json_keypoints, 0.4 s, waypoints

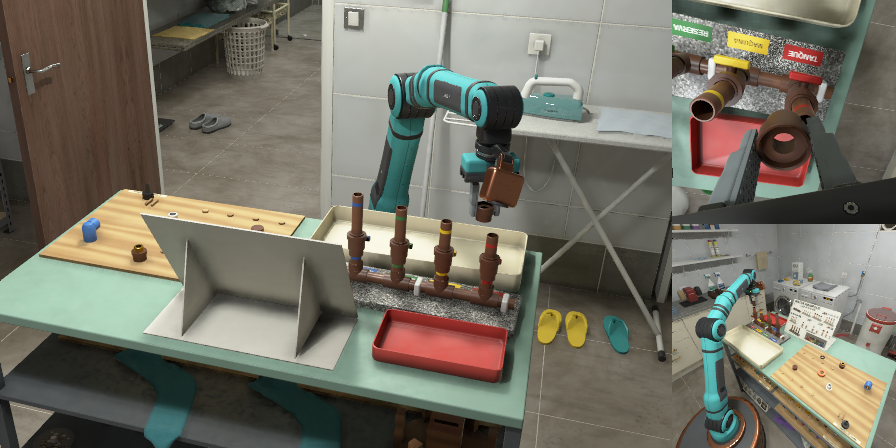R 446 640 1113, 0 -1 -100, -80 60 -1, 39. Base. Camera 1664 1472 1811, -61 -65 -46, -73 68 2
{"arm": {"points": [445.4, 640.8, 1232.7, 469.0, 622.3, 1112.8, 422.1, 657.6, 1112.5]}, "base": [0.0, 0.0, 0.000]}

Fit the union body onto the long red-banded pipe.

{"arm": {"points": [439.7, 665.2, 1218.7, 459.1, 650.3, 1098.7, 420.0, 679.6, 1098.7]}, "base": [0.0, 0.1, 0.000]}
